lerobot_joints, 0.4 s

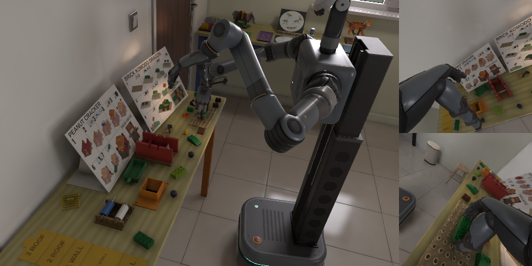R joints 26 60 -41 107 86 -58 -45, 509 -188 30, -1 -2 -100, 20 98 -2, 58, tips 16 7 124, 27 81 125, 6 81 124, -13 42 57. L joints 52 74 -17 124 72 -98 51, 543 246 423, 0 0 -100, -100 0 0, 96, tips 17 13 122, 29 -106 123, 6 -107 125, -18 -107 121. Torso joints 655. Camera 424 1286 977, 5 -81 -59, -99 -12 7
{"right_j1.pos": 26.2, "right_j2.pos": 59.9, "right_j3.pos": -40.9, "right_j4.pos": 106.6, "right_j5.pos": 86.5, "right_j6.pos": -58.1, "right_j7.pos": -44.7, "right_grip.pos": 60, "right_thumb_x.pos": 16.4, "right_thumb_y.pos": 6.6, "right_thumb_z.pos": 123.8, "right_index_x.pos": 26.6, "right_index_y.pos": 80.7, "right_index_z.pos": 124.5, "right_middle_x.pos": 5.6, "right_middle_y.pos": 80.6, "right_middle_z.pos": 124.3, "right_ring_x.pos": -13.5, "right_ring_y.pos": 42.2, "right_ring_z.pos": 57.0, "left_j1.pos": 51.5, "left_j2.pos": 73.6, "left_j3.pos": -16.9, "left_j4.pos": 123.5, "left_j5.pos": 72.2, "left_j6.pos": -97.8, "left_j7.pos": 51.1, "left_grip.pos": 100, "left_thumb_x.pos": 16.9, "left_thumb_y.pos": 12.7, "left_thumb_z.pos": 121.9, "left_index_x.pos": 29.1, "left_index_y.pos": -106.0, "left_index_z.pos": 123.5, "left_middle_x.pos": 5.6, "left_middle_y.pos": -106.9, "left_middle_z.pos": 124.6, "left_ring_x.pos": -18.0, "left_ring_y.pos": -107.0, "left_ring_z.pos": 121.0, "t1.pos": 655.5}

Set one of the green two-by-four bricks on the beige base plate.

{"right_j1.pos": 25.9, "right_j2.pos": 60.1, "right_j3.pos": -40.8, "right_j4.pos": 106.6, "right_j5.pos": 86.5, "right_j6.pos": -58.0, "right_j7.pos": -44.8, "right_grip.pos": 45, "right_thumb_x.pos": 18.8, "right_thumb_y.pos": 36.2, "right_thumb_z.pos": 120.3, "right_index_x.pos": 25.7, "right_index_y.pos": 65.8, "right_index_z.pos": 122.5, "right_middle_x.pos": 5.6, "right_middle_y.pos": 65.6, "right_middle_z.pos": 121.3, "right_ring_x.pos": -13.4, "right_ring_y.pos": 42.3, "right_ring_z.pos": 56.9, "left_j1.pos": 51.6, "left_j2.pos": 73.5, "left_j3.pos": -17.0, "left_j4.pos": 123.4, "left_j5.pos": 72.2, "left_j6.pos": -97.8, "left_j7.pos": 51.1, "left_grip.pos": 100, "left_thumb_x.pos": 16.9, "left_thumb_y.pos": 12.7, "left_thumb_z.pos": 121.9, "left_index_x.pos": 29.1, "left_index_y.pos": -106.0, "left_index_z.pos": 123.5, "left_middle_x.pos": 5.6, "left_middle_y.pos": -106.9, "left_middle_z.pos": 124.6, "left_ring_x.pos": -18.0, "left_ring_y.pos": -107.0, "left_ring_z.pos": 121.0, "t1.pos": 655.5}
